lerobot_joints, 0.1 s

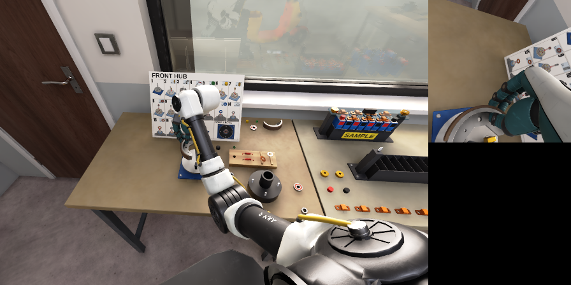R joints 37 -2 92 15 -100 -17, 566 -166 138, -11 3 -99, 90 43 -9, 4, tips 15 36 125, 24 54 126, 6 56 125, -10 43 56, -22 42 51. Torso joints 400. Base. Head -27 46. Camera 69 -38 653, 61 -31 -73, -45 -89 0
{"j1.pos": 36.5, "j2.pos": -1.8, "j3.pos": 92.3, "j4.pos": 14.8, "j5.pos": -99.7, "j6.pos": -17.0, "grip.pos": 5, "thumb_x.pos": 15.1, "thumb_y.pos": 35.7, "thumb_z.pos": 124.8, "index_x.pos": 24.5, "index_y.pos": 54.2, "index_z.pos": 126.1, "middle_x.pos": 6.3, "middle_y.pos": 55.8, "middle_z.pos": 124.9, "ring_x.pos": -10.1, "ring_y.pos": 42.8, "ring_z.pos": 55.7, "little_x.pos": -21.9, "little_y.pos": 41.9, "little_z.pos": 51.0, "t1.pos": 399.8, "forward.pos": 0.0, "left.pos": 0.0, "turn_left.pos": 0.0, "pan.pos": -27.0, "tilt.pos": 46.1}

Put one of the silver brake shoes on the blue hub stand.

{"j1.pos": 33.8, "j2.pos": -0.5, "j3.pos": 91.2, "j4.pos": 17.1, "j5.pos": -95.8, "j6.pos": -18.8, "grip.pos": 0, "thumb_x.pos": 18.2, "thumb_y.pos": 56.7, "thumb_z.pos": 116.8, "index_x.pos": 20.5, "index_y.pos": 40.2, "index_z.pos": 120.1, "middle_x.pos": 5.3, "middle_y.pos": 47.8, "middle_z.pos": 121.9, "ring_x.pos": -10.2, "ring_y.pos": 43.0, "ring_z.pos": 55.3, "little_x.pos": -21.5, "little_y.pos": 41.9, "little_z.pos": 51.2, "t1.pos": 399.9, "forward.pos": 0.1, "left.pos": 0.1, "turn_left.pos": 0.0, "pan.pos": -27.0, "tilt.pos": 46.1}
